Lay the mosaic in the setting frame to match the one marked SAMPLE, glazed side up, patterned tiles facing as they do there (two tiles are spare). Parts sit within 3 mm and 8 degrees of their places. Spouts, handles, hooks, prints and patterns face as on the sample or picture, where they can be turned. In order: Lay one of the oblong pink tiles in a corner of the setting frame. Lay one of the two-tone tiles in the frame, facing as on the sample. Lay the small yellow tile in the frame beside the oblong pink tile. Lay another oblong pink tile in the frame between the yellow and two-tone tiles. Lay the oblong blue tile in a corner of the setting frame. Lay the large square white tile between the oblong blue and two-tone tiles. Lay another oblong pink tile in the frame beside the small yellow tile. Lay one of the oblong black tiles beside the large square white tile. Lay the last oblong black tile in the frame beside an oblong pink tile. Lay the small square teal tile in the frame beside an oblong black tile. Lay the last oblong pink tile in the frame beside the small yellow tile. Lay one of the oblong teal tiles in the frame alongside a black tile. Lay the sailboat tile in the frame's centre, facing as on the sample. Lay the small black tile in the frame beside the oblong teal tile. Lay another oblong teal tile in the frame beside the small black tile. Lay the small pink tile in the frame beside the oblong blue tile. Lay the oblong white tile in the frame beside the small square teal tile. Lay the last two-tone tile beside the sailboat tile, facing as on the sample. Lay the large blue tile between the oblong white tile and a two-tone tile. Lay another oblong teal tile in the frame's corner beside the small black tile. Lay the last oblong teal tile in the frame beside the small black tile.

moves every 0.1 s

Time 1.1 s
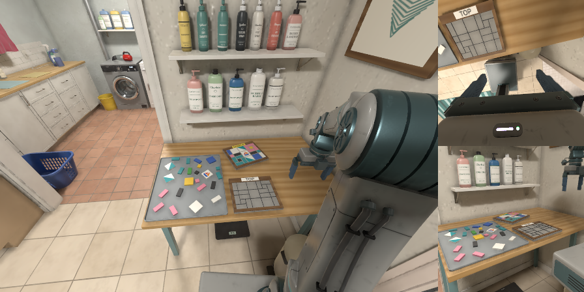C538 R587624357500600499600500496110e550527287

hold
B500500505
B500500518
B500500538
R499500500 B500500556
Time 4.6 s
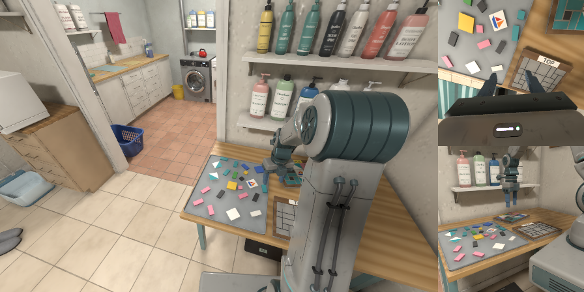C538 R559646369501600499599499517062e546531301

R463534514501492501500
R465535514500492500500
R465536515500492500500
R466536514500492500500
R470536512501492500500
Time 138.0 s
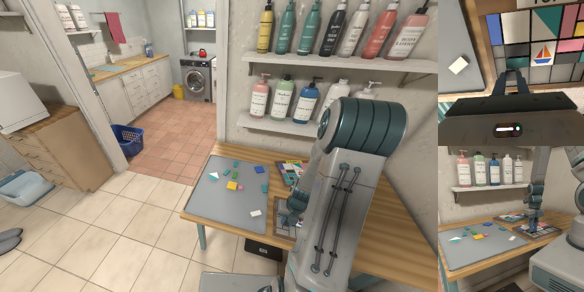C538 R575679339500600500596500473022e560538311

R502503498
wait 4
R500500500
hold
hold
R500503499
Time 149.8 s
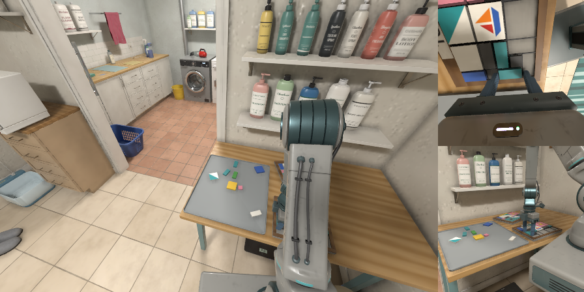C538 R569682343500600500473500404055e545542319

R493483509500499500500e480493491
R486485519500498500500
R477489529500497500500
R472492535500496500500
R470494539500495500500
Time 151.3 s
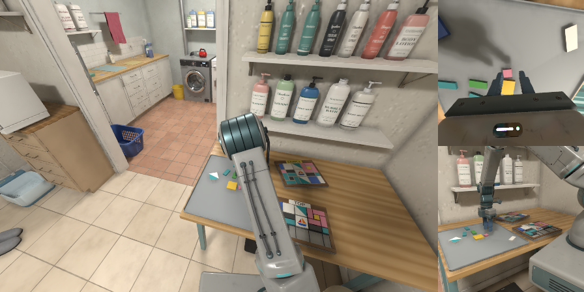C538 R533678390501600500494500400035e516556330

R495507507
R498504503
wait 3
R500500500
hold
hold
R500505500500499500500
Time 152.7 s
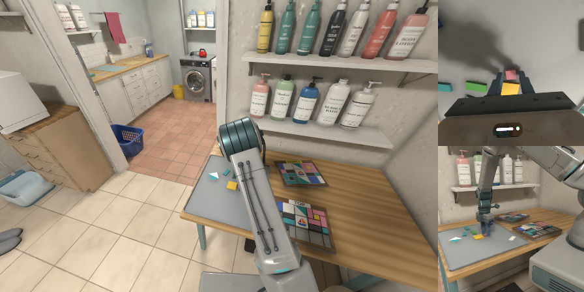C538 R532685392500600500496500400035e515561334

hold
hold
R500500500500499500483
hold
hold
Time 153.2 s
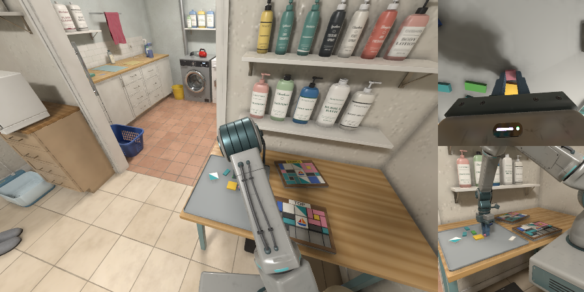C538 R532685392500600500496500400022e515561334

hold
hold
R501500500500501500495
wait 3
R500492499
R501484498
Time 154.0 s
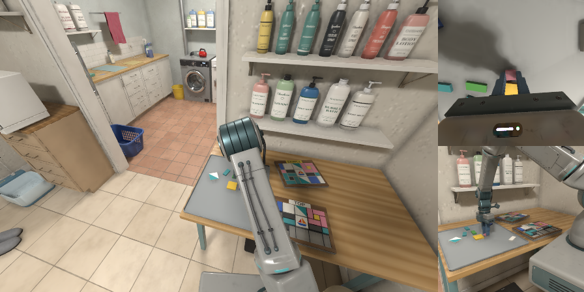C538 R532683391500600500495500400022e515561333

R508479492
R516480484500502500500
R527484475499504501500
R535487468499505500500
R539491464500506500500
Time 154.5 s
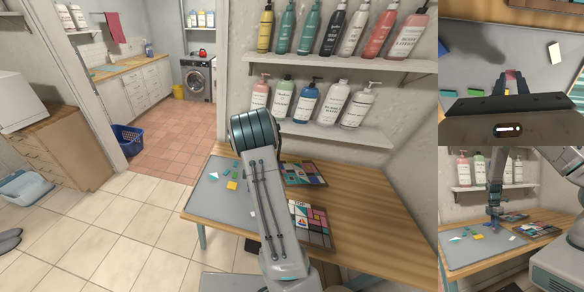C538 R544675380500600500490500400022e521551327

R539494463500506500500
R539497462500506500500
R540500463499507500500
R539502464500507500500
R537505466500506500500
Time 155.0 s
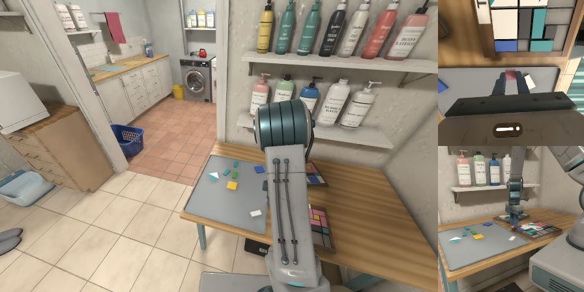C538 R563674362500600501479500402022e533543321

R531507471500505499500
R524508477499504499500
R515508485499503500500
R510508491500502500500
R505506496
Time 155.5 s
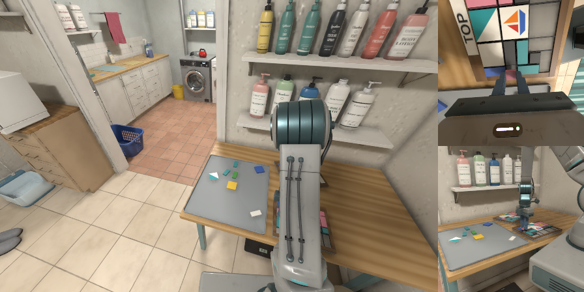C538 R573678353500600500473500404022e541543321

R502503498
hold
hold
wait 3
R500503500
R500506499
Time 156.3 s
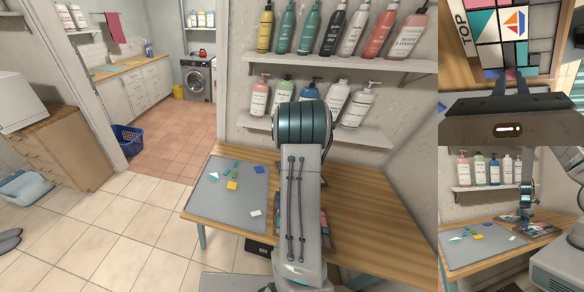C538 R573679353500600500473500404022e542543322

R500508499
R500507500
R500504500
hold
R500500500
hold
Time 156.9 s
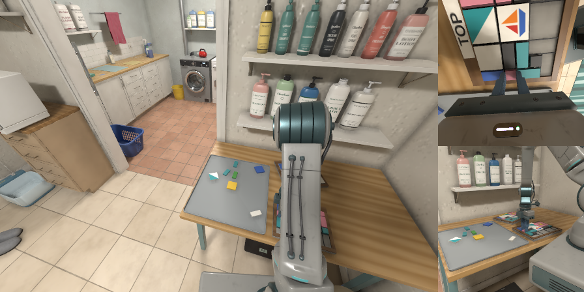C538 R573682352500600500473500404022e543545323

hold
R500500500500500500510
R500500500500500500506
hold
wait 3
R500495500
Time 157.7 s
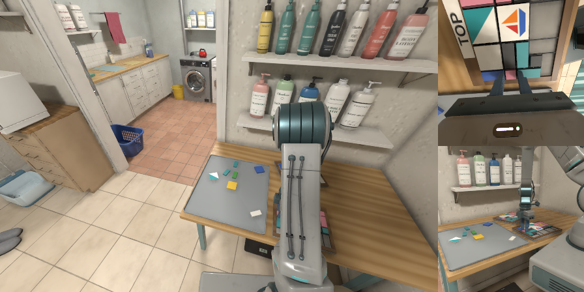C538 R573682352500600500473500404028e543545323

R498489500500500500507
R490484500500496500500
R481485501500492500500
R468490502500486500500
R460495502500481500500
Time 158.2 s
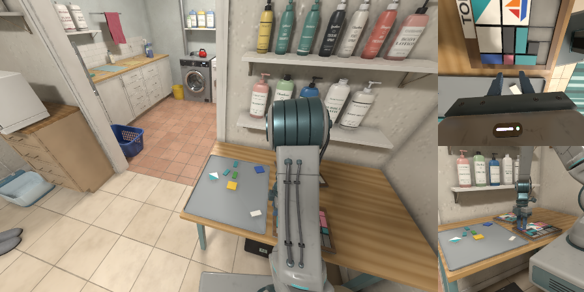C538 R564675353500600500487500401035e538541318

R457500503500477500500
R461504503500477500500
R469509502499479500500
R477511501499483500500
R486510501500489500500
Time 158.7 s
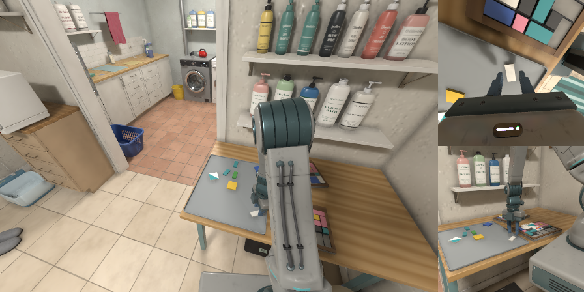C538 R547679354500600500522499403035e531541317

R493507501501494500500
R498504500
hold
hold
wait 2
R500506499
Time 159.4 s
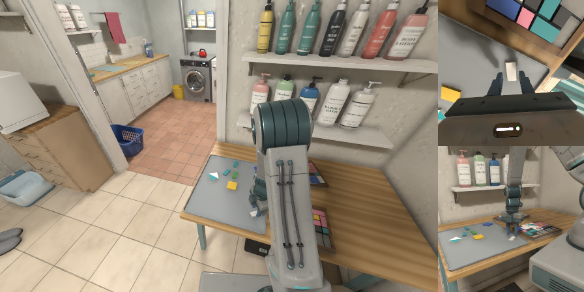C538 R546680354500600500525500403035e531542319

R500511499
R501513499
R501510500
R500507500
R500504500
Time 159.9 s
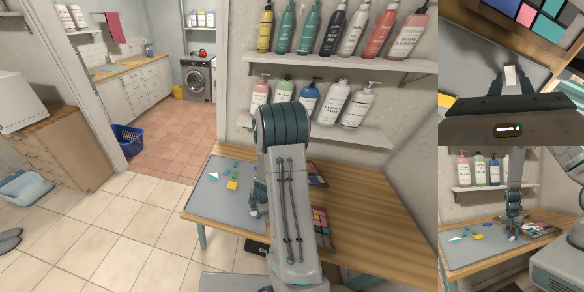C538 R546685354500600500525500403035e533545323

R500501500
hold
R500500500500500500483
hold
hold
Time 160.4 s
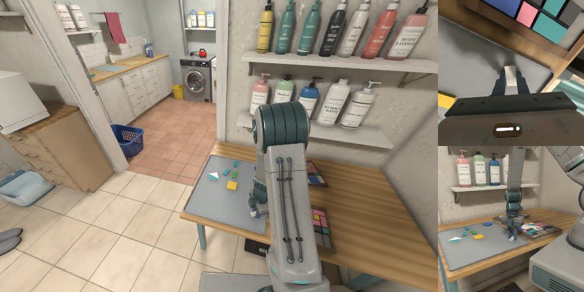C538 R546686354500600500525500403022e533545323

hold
hold
R500500500500500500495
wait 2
R500492500
R502484499500499500500
R511480495500496500500
R524481489499492500500
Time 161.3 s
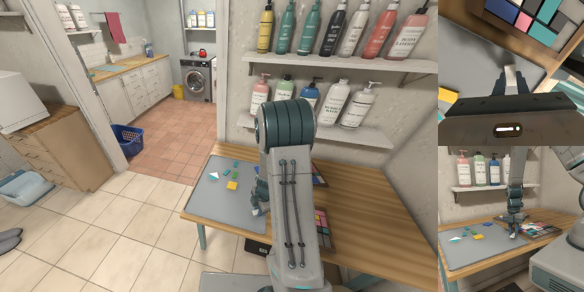C538 R549680353500600500529500404022e533542319

R539484483499486500500
R548487479500482500500
R553492476500479500500
R554494476500477500500
R554497475500475500500
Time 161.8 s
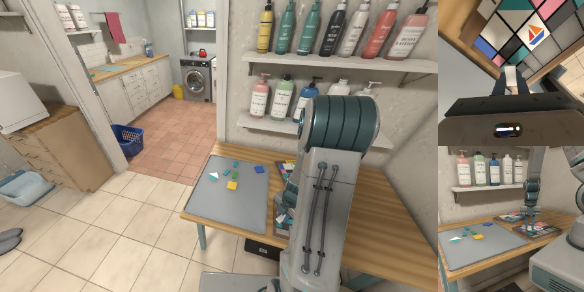C538 R574675342500600500560500420022e550537311

R554498475500475499500
R554500476500475499500
R554501476500476499500
R553503476500476500500
R549504477500476500500
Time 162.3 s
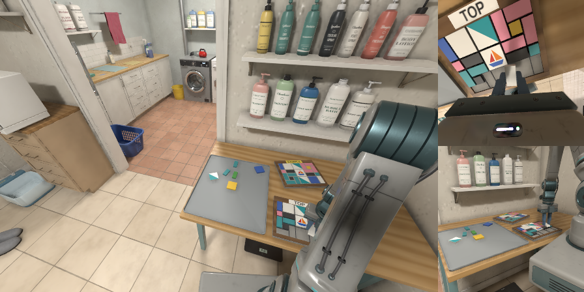C538 R601675330499600500588501452022e570537304

R542506481500479499500
R533508485499484499500
R522508490499489499500
R514507494500494500500
R507505497
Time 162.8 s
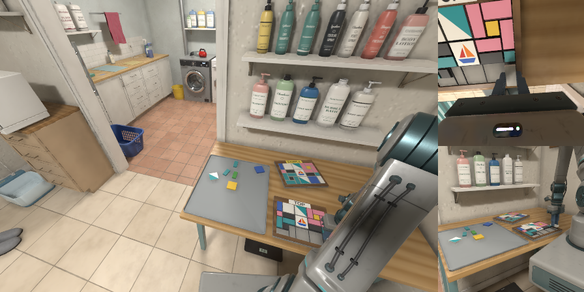C538 R614679324500600500596500473022e582541300

R503503499500499500500
hold
R500500500
hold
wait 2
R499503499
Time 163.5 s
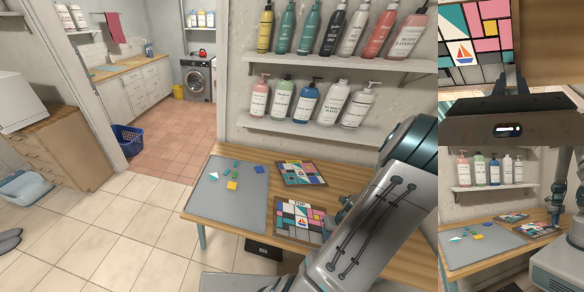C538 R614679324500600500596500473022e583541301

R499507499500501500500
R499509499
R500507500
R500505500
hold
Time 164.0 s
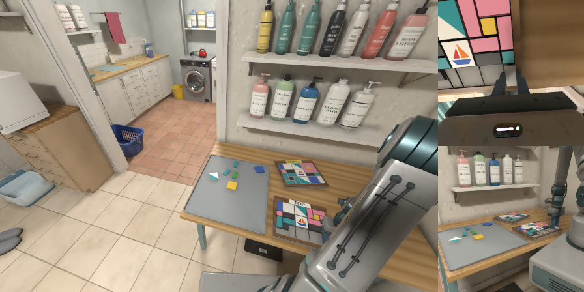C538 R614682324500600500596500472022e585543302

hold
R500503500
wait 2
R500500500
R500497500
R500495500
R500494500
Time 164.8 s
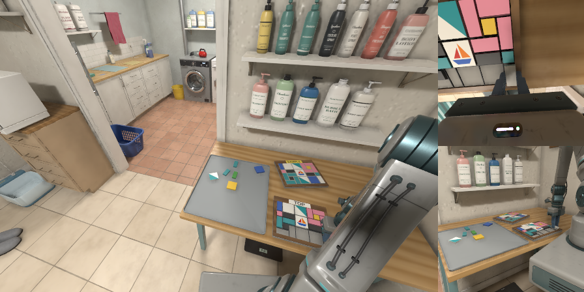C538 R614681323500600500596500473022e584542301

R500496500
hold
hold
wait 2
R500502500
R500504500500499500500
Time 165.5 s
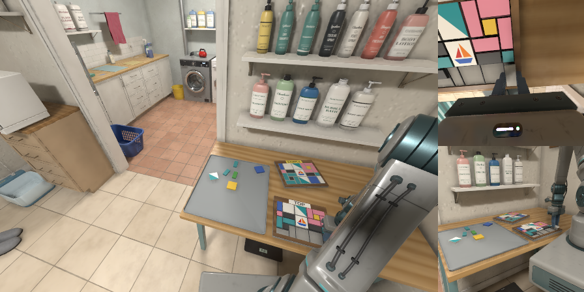C538 R614680323500600500596500473022e584542301

R500506501
R500506500
hold
R500502500
hold
hold
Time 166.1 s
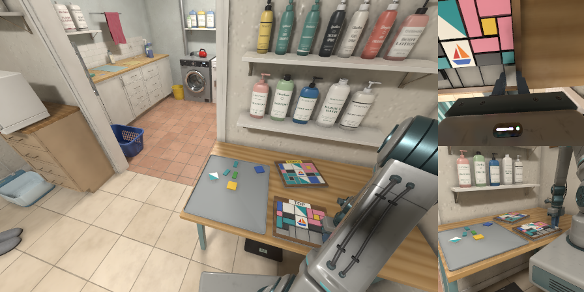C538 R614682324500600500596500473022e585543302

hold
R500499500
R500496500
R500494500
R500494500
R500496500
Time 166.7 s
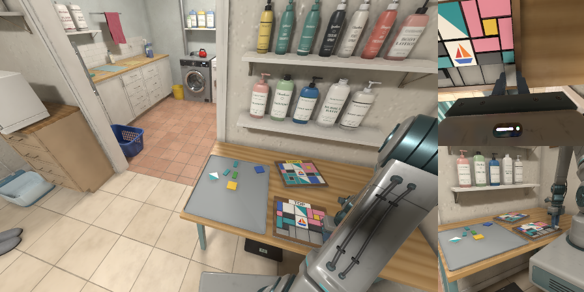C538 R614680324500600500596500473022e584542301

hold
hold
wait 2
R499502499
R499505499
R500507500
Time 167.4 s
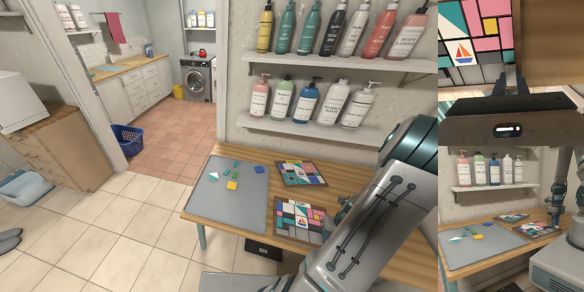C538 R614681323500600500596500473022e584542301

R500506500
R500504500
hold
hold
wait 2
R500500501
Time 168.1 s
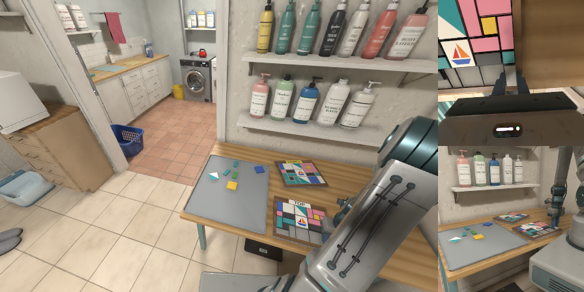C538 R614683323500600500596500473022e585543302

hold
R500500501500501500500
hold
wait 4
R500500499
R501500499500499500500
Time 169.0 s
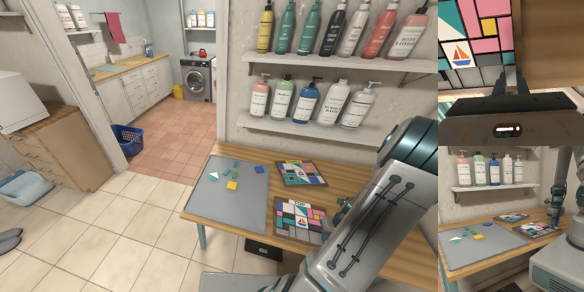C538 R614683324500600500596500473022e585543302

hold
hold
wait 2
R501497500
R500494500
R500492500
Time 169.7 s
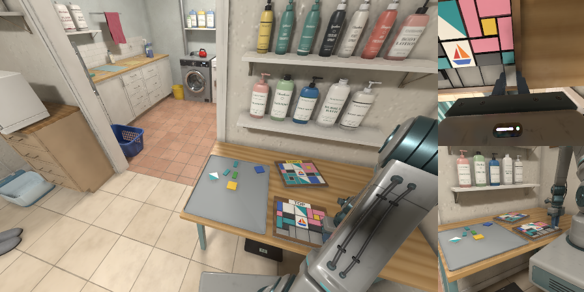C538 R614682324500600500596500473022e585543301

R500494500
R500497500
hold
hold
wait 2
R500502500
